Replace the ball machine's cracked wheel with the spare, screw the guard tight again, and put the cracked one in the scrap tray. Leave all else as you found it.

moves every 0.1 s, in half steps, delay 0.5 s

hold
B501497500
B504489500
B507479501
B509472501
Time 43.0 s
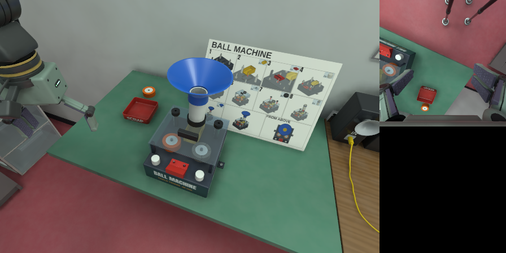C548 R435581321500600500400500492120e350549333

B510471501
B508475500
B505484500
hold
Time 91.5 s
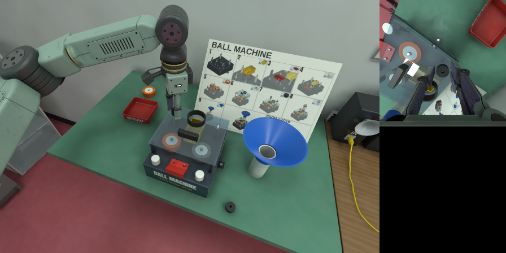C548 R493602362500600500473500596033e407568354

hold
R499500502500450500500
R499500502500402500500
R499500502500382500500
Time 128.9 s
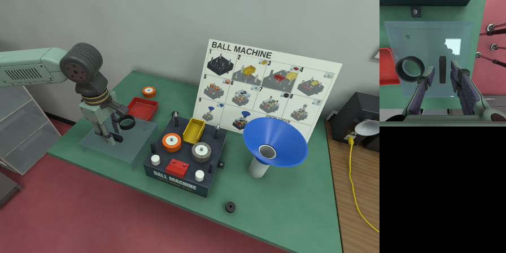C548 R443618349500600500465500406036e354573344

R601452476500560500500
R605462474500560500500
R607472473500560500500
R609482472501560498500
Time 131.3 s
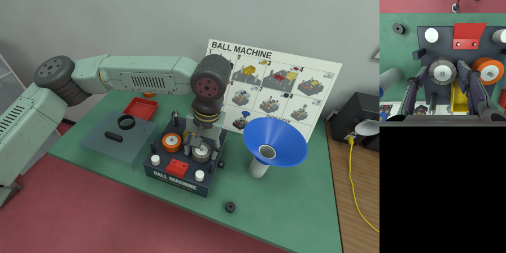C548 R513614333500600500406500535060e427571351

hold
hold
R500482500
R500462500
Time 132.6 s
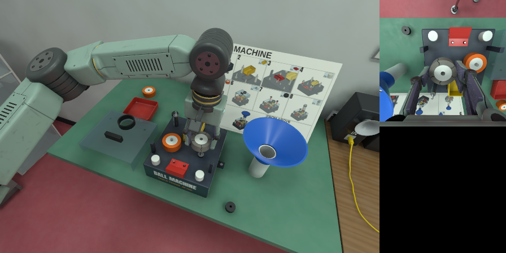C548 R511601334500600500406500534054e426565349

R430520578e432498506
R429534579502496501500e434518510
R431542579
R435548574502496501500
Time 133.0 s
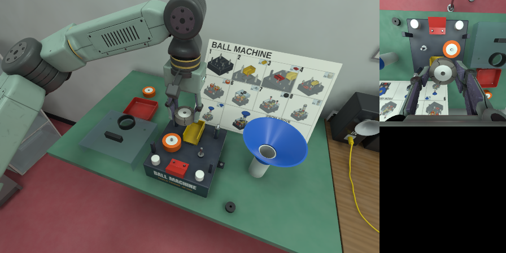C548 R499590349501600500405501532054e414561351

R436554572502496501500e443518501
R436558570500496500500e444508497
R437560568e450516498
R442560564500496500500
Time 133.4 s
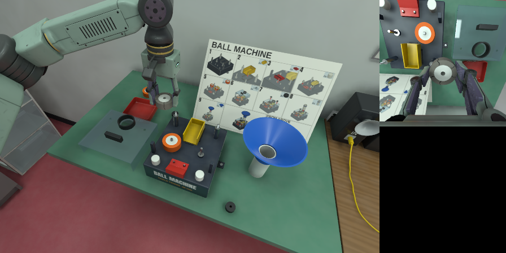C548 R483594366500600500404500529054e398562352

R448554559
R463538542
R476524527503498500500
R489512512
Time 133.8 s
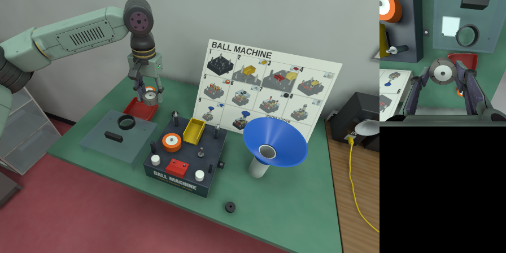C548 R469605381500600500404500527054e386566353

R495504507
R499502502
R500500500
hold
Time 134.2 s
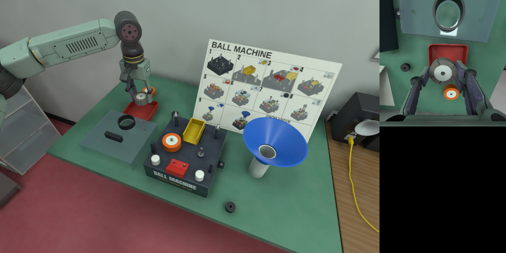C548 R458617394500600499403500525054e379572353

hold
hold
R498514496500502500500
R496528495500504500500
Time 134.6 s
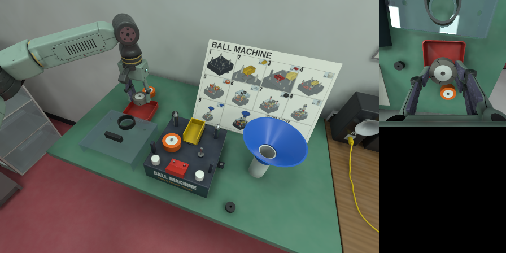C548 R457618395500600500403500524054e378573353

R496538495
R500542497500502500500
R500544497
R500538500
R500526500
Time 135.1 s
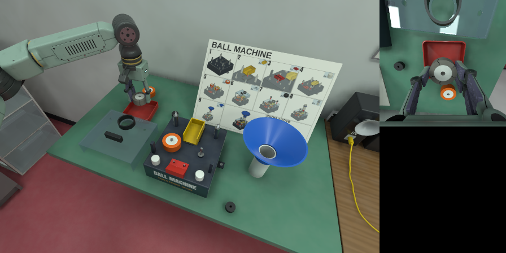C548 R456619395500600500403500525054e377573353

R500516500
R500508500
R500502500500500500510
R500500500
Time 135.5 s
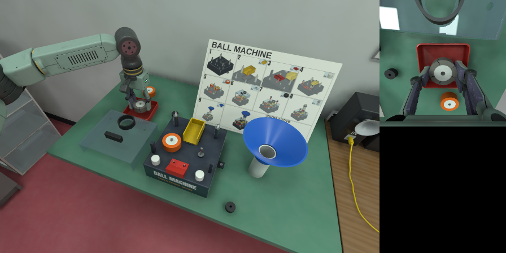C548 R456628394500600500404500527054e376577354

hold
hold
hold
hold
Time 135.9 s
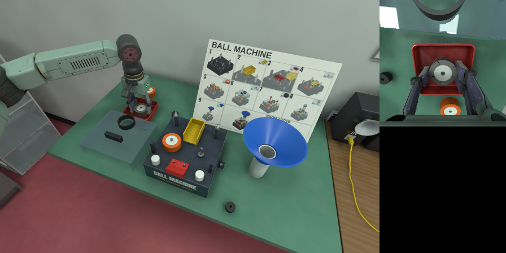C548 R456632394500600500404500527054e375579354

R500482500
R500464500
R500452503
R500448510500502500510
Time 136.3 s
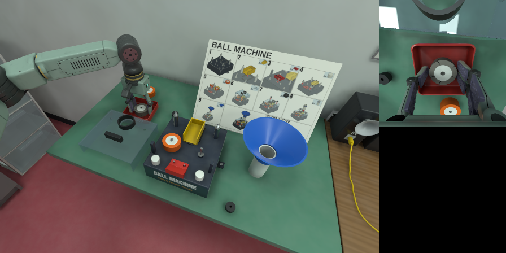C548 R456632394500600500404500527064e375579354

R505448531500504500500
R508456555499506502500
R509476580500506500500
R510498593500506500500
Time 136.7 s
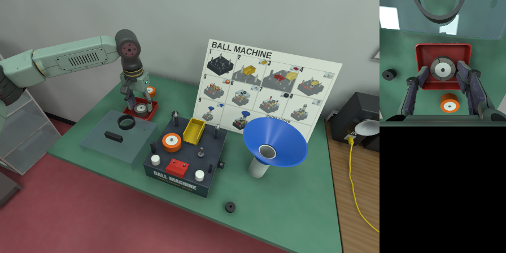C548 R456627394500600500404500526064e376578354

R510516593500506500500
R510526583502506501500
R505524562
R503516537503502500500
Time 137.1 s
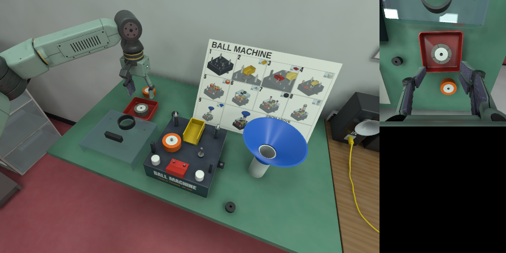C548 R457617403500600500405500530074e381573354

R500508520
R500506510
hold
hold
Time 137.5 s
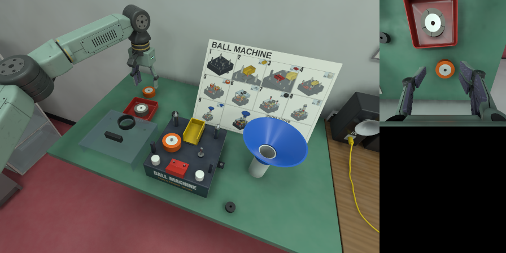C548 R459620421500600499406500534074e398575356

hold
hold
hold
R498518499
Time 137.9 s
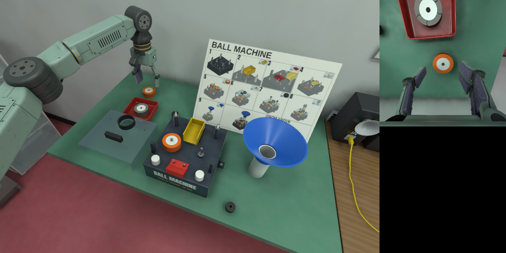C548 R459622425500600499406500534074e403576356

R497534498
R497546498
R500546497
R501536498
R500522500
hold
